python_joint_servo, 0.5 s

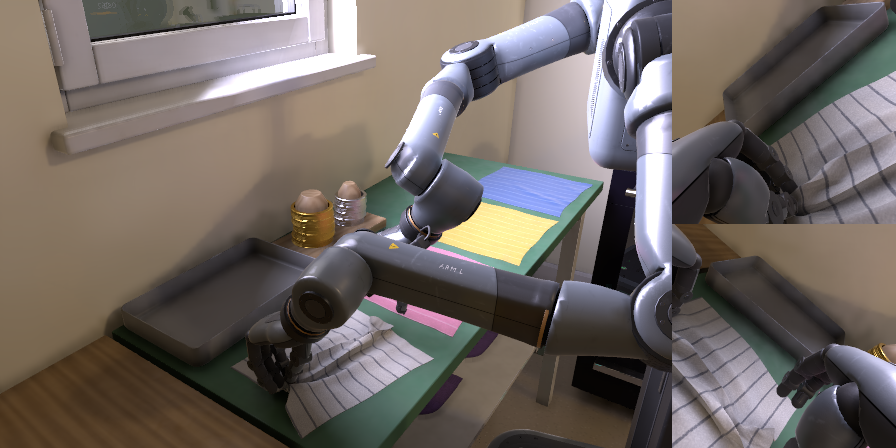R joints 77 -8 -84 69 -141 90 -72, 405 228 852, 0 0 -100, 98 -22 0, 64, tips 17 6 124, 27 87 125, 6 87 124, -16 87 121. L joints -11 41 2 108 50 -58 -14, 485 402 810, -1 -1 -100, -95 32 0, 0, tips 17 -45 122, 24 -58 124, 6 -54 125, -13 -50 121. Torso joints 689. Base. Camera 182 950 1344, 34 -84 -43, -93 -36 -3
right.servo_j([1.349, -0.137, -1.466, 1.198, -2.463, 1.570, -1.249])
right.gripper.move(0.064)
right.move_thumb(0.017, 0.006, 0.124)
right.move_index(0.027, 0.087, 0.125)
right.move_middle(0.006, 0.087, 0.124)
right.move_ring(-0.016, 0.087, 0.121)
left.servo_j([-0.199, 0.718, 0.031, 1.882, 0.868, -1.010, -0.237])
left.gripper.move(0.000)
left.move_thumb(0.017, -0.045, 0.122)
left.move_index(0.024, -0.058, 0.124)
left.move_middle(0.006, -0.054, 0.125)
left.move_ring(-0.013, -0.050, 0.121)
torso.move(0.689)
base.move(0.000, 0.000, 0.000)

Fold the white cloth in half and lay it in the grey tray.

right.servo_j([1.348, -0.138, -1.467, 1.197, -2.463, 1.569, -1.249])
left.servo_j([-0.203, 0.735, 0.051, 1.919, 0.879, -1.042, -0.215])
left.move_thumb(0.022, -0.078, 0.102)
left.move_index(0.023, -0.038, 0.115)
left.move_middle(0.006, -0.041, 0.118)
